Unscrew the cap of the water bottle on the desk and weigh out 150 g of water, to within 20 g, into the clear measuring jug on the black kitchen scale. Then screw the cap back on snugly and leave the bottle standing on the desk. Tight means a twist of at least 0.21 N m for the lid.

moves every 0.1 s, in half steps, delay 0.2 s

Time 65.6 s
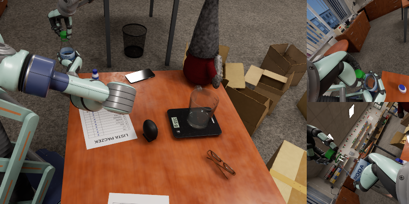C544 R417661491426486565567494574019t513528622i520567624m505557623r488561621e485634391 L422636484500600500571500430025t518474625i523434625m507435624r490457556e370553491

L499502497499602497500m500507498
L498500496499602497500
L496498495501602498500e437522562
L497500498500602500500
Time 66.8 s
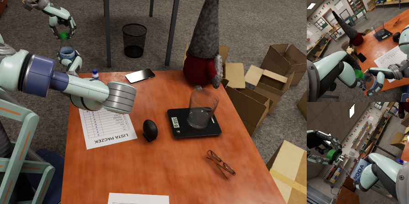C544 R417660491425486565566494575019t513528622i520567624m505557623r488561621e485633391 L422636484500600500402500481024t515473624i523435625m507433625r490457556e331570526

L499500497498564499500
L498500496498564499500e501562517
L498500496498566499500e512598522
L499502497499572502500e527628521
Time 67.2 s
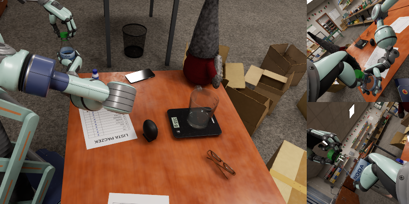C544 R417660491426486565566494575019t514528622i520567624m505556623r488561621e485634391 L422636484500600500404500529024t515473624i523435625m507433625r490457556e326576529

L499504497499580502500e548634508
L498504496499588502500
L496502495499594502500
L497500493499596502500
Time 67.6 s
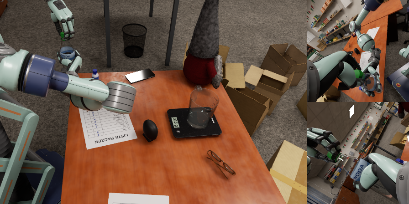C544 R417660491426486565566494575018t514528622i520567624m505556623r488561621e485633391 L423636484501600501427500568024t515473624i523435625m507433625r490457556e330594531

R497496498499500497500 L497500493499582502500
L497500493498562503500
L496500495498536503500
L496500495499512502500
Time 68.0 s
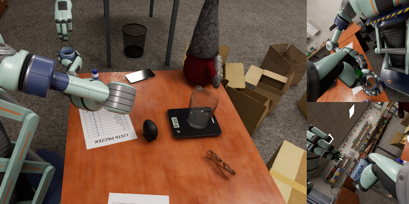C544 R417661491426486565566494575018t514528622i520567624m505556623r488561621e485634391 L423636484501600500488500599025t515473624i523434625m507433625r490457556e346603527

L496500495
hold
Lt500490498i500504499m499505499
Lt500497500i500501500m500502500
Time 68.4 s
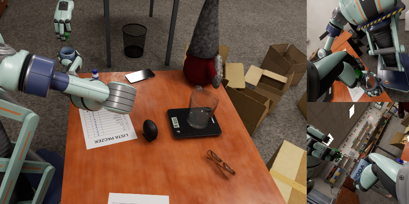C544 R417660491426486565566494575018t513528622i520567624m505556623r488561621e485634391 L422636484501600500498500600024t515473624i523434625m507433625r490457556e347603526

Lt500501500i500499500m501500500
Lm501499500
Li499499500m500499500
Lt500500499m500499500
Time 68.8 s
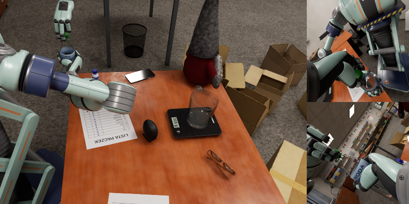C544 R417660491426486565566494575018t513528622i520567624m505556623r488561621e485634391 L423636484501600500498500600027t515475625i524433625m507433625r490457556e347603526

Lt500503500i500497500m500497500
Lt500507500i500492500m500493500r500501503
Lt500511500i501490500m499490500r500501505
Lt500508500i501492500r500501505
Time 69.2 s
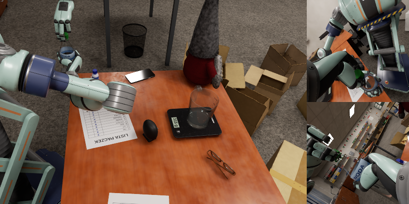C544 R417660491425486565566494575018t514528622i520567624m505556623r488561621e486633391 L422637484501600500498500600030t515476624i523432625m507431625r490457556e347603526

Lt500504500r500501506
Li500498500r500501505
Lr500501504
L498492499
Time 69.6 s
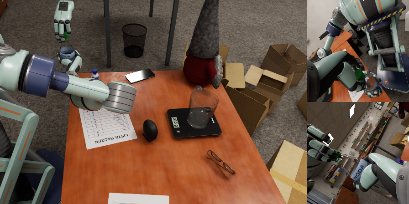C544 R417660491425487565566494575018t514528622i520567624m505556623r488561621e486633391 L422637484500600500498500600050t515486624i524421625m506421625r490459563e348603526

L498488499500496500500
L498490499500476500500
L497496498502450501500
L497498498502424501500e445490521
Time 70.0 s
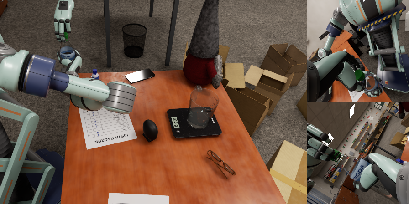C544 R417660491425487565566494575018t514528622i520567624m505556623r488561621e486633391 L422635484500600499497501600051t515486624i524421626m506421625r490460566e347603526

L497498498501408498500
L498496499501406498500e441470516
L497496498500414500500e456460509
L498498496500420500500
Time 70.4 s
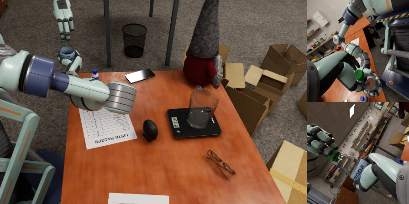C544 R417661491425487565566494575018t514528622i520567624m505556623r488561621e486634391 L422635485500600500450500586051t515486624i524421626m506421625r490460566e336600530

L498500496500424500500
L499498497500426500500
L498496496500424500500e506494499
L498498496500422500500
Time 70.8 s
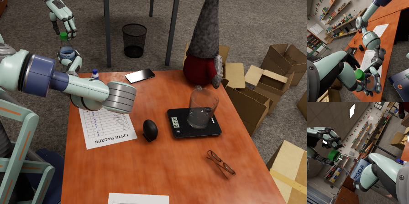C544 R417660491425487565566494575018t514528622i520567624m505556623r488561621e486633391 L422635485500600500410500544051t515486624i524421626m506421625r490460566e327590531

L499500494500420500500
L501498496500414500500
L499496494500408500500
L499498494500402500500
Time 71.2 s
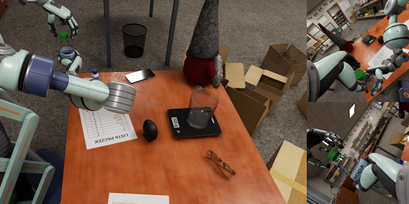C544 R417660491425487565566494575018t514528622i520567624m505556623r488561621e486633391 L422635485500600500402500482051t515486624i524421626m506421625r490460566e333585529

L499498494500398500500
L499498494502396501500e589480456
L499498494501396503500e582444442
L499498494502398501500e568420430
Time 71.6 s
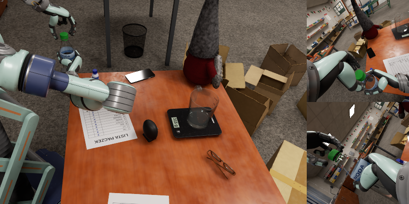C544 R417660491425487565566494575018t514528622i520567624m505556623r488561621e486633391 L422635485501600499437500422051t515486624i524421626m506421625r490460566e351580522

Rt502523494i500486497m500497500r500499500 L498496496502396501500e560422425
L498498496500398500500e553450432
L499496497501396498500e553514463
R498498499 L498498499500396500500e548558489
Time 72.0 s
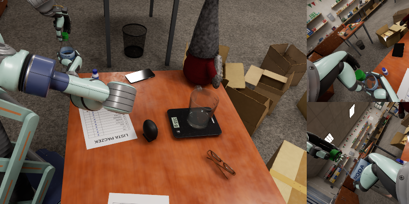C544 R417660491425487565566494575019t513528622i521567624m505557624r488561621e486633391 L422635484500600500506500400051t515486624i524421626m506421625r490460566e364564506

L497502498499402502500e538540487
L498502496499416502500e525456445
L497498493500434500500e520402405
Rt504524493m500496498 L497492493501442498500e519414395
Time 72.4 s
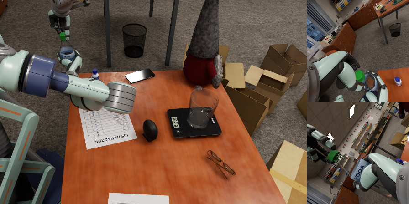C544 R417661491425487565566494575019t512528623i521567624m505557624r488561621e486633391 L422636485499600499572500430051t515486624i524421626m506421625r490460566e371564499

L496492495501442498500e526450407
L498496499500442500500e529478421
L502498501498456499500e527498446
L499500497498480499500
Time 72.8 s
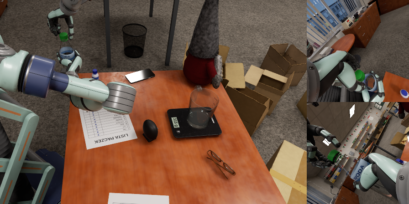C544 R417660490425487565566494575019t513528623i521567624m505556623r488561621e486633391 L422635484500600500595500467051t515486624i524421626m506421625r490460566e375548478

L496498495500496500500
hold
hold
hold
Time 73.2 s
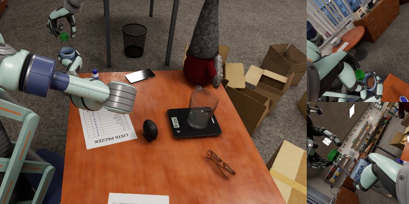C544 R417660491425487565566494575019t513528623i521567624m505556623r488561621e486633391 L423635485500600500598500482051t515486624i524421626m506421625r490460566e375547474

R497498498497500501500 L497500498t500498500i500502500m500502500
R493498496496500502500 Lt500496500
R492498494497500505500 L495500497t500491499i500504499m500504499r500500498
R493498493498500503500t505524493 Lt500499500i500501500m500501500r500500501
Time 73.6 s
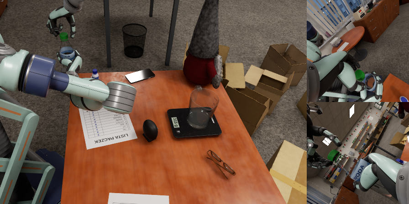C544 R417660491426487565566495575019t513528623i521567624m505556623r488561621e486633391 L423635485500600500598500481050t515486624i524421626m506421625r490460566e375547474

Lr500500501
L497498498r500500501
R497498498 Lm500499500
hold
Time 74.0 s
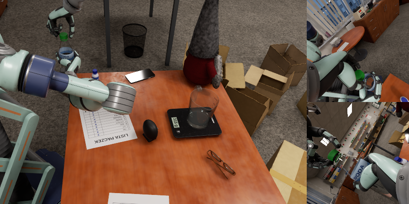C544 R416660490426486566567498575019t513528623i521567624m505556623r488561621e485634391 L422635484500600500598500481045t515483624i524423625m506423625r490460566e375547474

Lt500498500i500502500m500502500
Lt500495500i500505500m500505500
Li500505500
Lt500496500i500505500m500505500
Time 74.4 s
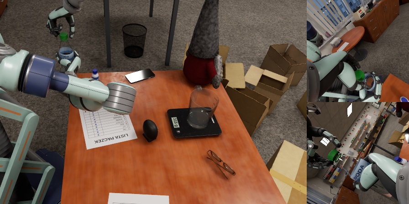C544 R416660490426486566567498575019t513528623i521567624m505556623r488561621e485634391 L422635485500600500598500481043t515482624i524424626m506424625r490460566e375547474

Lt500496500i500505500m500505500
Lt500496500i500505500m500505500
Lt500496500i500505500m500505500
Lt500496500i500506500m500505500
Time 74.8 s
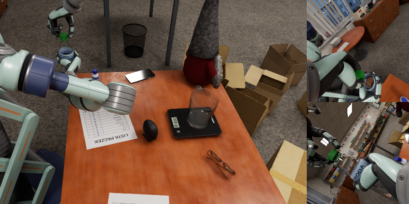C544 R416660490426486566567498575019t513528623i521567624m505556623r488561621e485634391 L422635485500600500598500481033t515478624i524430626m506430625r490460566e375547474

Lt499500500i500501500m500501500
Lt500494499i500502499m500502499r500500499
Lt501488497i499504498m500504498r500500497
Lt501485496i499507498m500507497
